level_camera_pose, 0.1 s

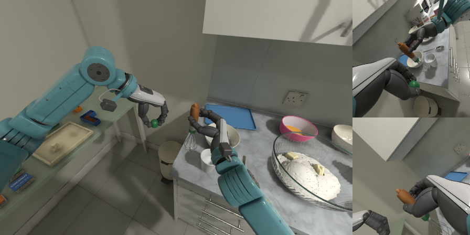R 59 291 338, -75 1 66, 66 -2 75, 22, tips 16 32 123, 21 69 126, 5 69 126. L -70 312 335, -1 100 0, -92 -1 -39, 17, tips 16 -28 124, 21 -60 125, 4 -60 125. Base. Head 12 41. Camera 558, 0 66 76, 100 0 0
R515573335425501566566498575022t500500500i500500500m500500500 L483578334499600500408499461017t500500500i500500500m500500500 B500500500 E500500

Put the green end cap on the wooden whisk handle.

R515584335425501566566498575008t503527489i499483495m500491497 L490573334499600500404499472002t500490498i499504498m500505498
